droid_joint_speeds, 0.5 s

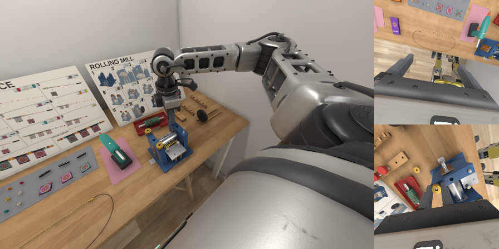R joints 92 56 -94 111 -90 87 163, 415 -233 131, 0 0 -100, -95 30 0, 21. L joints 136 51 -102 112 -55 102 -119, 342 207 351, 0 0 -100, 0 -100 0, 110. Torso joints 393. Base. Head -40 46. Camera 102 -52 467, 53 -45 -72, -64 -77 0

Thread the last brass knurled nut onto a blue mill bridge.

[0.04, 0.01, 0.03, 0.01, 0.04, 0.05, 0.00, 0.67, 0.00, 0.00, 0.00, 0.00, 0.00, 0.00, 0.00, 0.00, 0.000, 0.000, 0.000, 0.000, 0.00, 0.00]
